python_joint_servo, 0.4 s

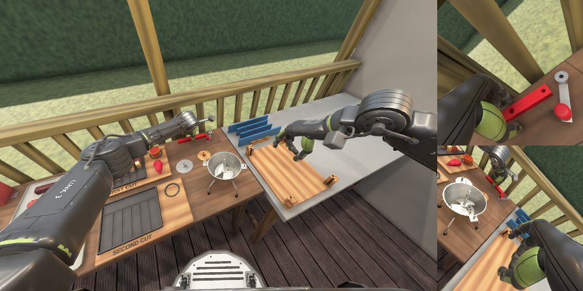R joints 73 73 -56 130 -97 72 -158, 399 -227 215, 0 0 -100, 82 57 0, 27, tips 15 22 124, 21 94 126, 6 33 110, -12 70 122, -28 72 109. L joints 74 13 -88 52 41 -62 72, 690 129 16, 4 1 -100, -94 -34 -4, 18, tips 15 -23 124, 16 -70 126, 6 -43 74, -10 -40 66, -21 -39 60. Torso joints 284. Base. Camera 102 -3 560, 69 -1 -72, -2 -100 0
right.servo_j([1.266, 1.278, -0.982, 2.262, -1.685, 1.249, -2.763])
right.gripper.move(0.027)
right.move_thumb(0.015, 0.022, 0.124)
right.move_index(0.021, 0.094, 0.126)
right.move_middle(0.006, 0.033, 0.110)
right.move_ring(-0.012, 0.070, 0.122)
right.move_little(-0.028, 0.072, 0.109)
left.servo_j([1.300, 0.232, -1.538, 0.900, 0.722, -1.080, 1.256])
left.gripper.move(0.018)
left.move_thumb(0.015, -0.023, 0.124)
left.move_index(0.016, -0.070, 0.126)
left.move_middle(0.006, -0.043, 0.074)
left.move_ring(-0.010, -0.040, 0.066)
left.move_little(-0.021, -0.039, 0.060)
torso.move(0.284)
base.move(0.000, 0.000, 0.000)

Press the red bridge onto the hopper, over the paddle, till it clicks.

right.servo_j([1.267, 1.276, -0.982, 2.261, -1.685, 1.250, -2.763])
right.gripper.move(0.026)
right.move_index(0.021, 0.095, 0.126)
right.move_little(-0.027, 0.073, 0.109)
left.servo_j([1.299, 0.232, -1.539, 0.898, 0.720, -1.079, 1.257])
left.gripper.move(0.008)
left.move_thumb(0.015, -0.030, 0.124)
left.move_index(0.016, -0.063, 0.125)
